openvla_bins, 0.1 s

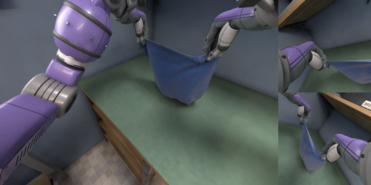R 196 -103 307, 1 57 82, 3 -82 57, 0, tips 15 42 123, 21 55 125, 4 52 124, -12 49 122. L 18 -207 449, 25 59 77, -32 80 -51, 0, tips 15 -43 122, 21 -55 125, 4 -55 124, -12 -52 122. Base. Head 5 42. Camera 410, 0 -74 -67

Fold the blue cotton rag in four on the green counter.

128 128 128 128 129 129 0 128 128 128 128 128 128 128 128 128 128 128 128 128 126 127 127 129 131 0 128 128 128 128 128 128 128 128 128 128 128 128 128 128 128 128 128
